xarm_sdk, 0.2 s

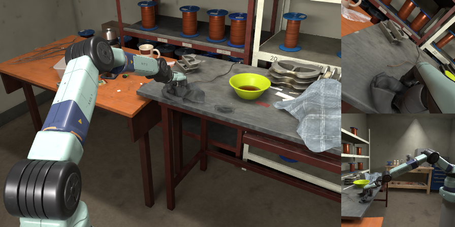R 828 206 766, 20 0 -98, 98 0 20, 0, tips 16 38 123, 21 54 127, 5 53 126, -13 47 121, -28 49 110. Camera -257 -509 1471, 70 48 -53, 55 -84 -4
arm.set_servo_cartesian([827.7, 206.5, 766.4, 168.3, -0.1, 90.2])
arm.set_gripper_position(2)
arm.move_thumb(15.8, 38.1, 123.4)
arm.move_index(21.4, 53.7, 126.6)
arm.move_middle(5.1, 53.0, 126.1)
arm.move_ring(-12.6, 47.1, 121.5)
arm.move_little(-27.7, 49.1, 109.6)

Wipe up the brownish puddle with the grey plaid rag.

arm.set_servo_cartesian([818.6, 174.4, 763.4, 168.6, 0.0, 90.2])
arm.set_gripper_position(0)
arm.move_thumb(21.6, 79.9, 98.4)
arm.move_index(18.4, 24.4, 111.5)
arm.move_middle(5.0, 38.0, 118.0)
arm.move_ring(-12.6, 47.8, 121.3)
arm.move_little(-27.6, 49.0, 109.5)
